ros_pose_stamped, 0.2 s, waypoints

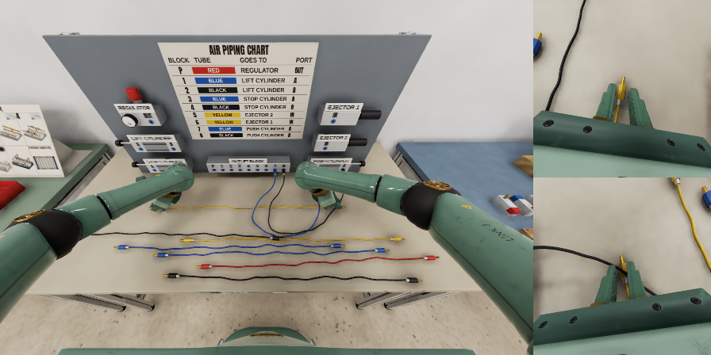R 526 -267 828, 0 -66 -75, -100 0 0, 16. L 520 414 826, -1 68 -73, 100 0 -1, 21. Base. Head 0 47. Camera 143 0 1385, 68 0 -73, 0 -100 0
right_pose: {position: {x: 0.5256, y: -0.2670, z: 0.8283}, orientation: {x: 0.662, y: -0.660, z: 0.252, w: 0.251}}
right_gripper: {position: 0.0163}
left_pose: {position: {x: 0.5204, y: 0.4140, z: 0.8260}, orientation: {x: -0.660, y: -0.657, z: -0.254, w: 0.263}}
left_gripper: {position: 0.0210}
base: {forward: 0.0000, left: 0.0000, turn_left: 0.000}
head: {pan: 0.001, tilt: 0.822}

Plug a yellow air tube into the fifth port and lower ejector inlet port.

right_pose: {position: {x: 0.5249, y: -0.2660, z: 0.8163}, orientation: {x: 0.659, y: -0.663, z: 0.252, w: 0.251}}
left_pose: {position: {x: 0.5208, y: 0.4136, z: 0.8136}, orientation: {x: -0.663, y: -0.654, z: -0.257, w: 0.259}}
base: {forward: 0.0002, left: 0.0000, turn_left: 0.000}
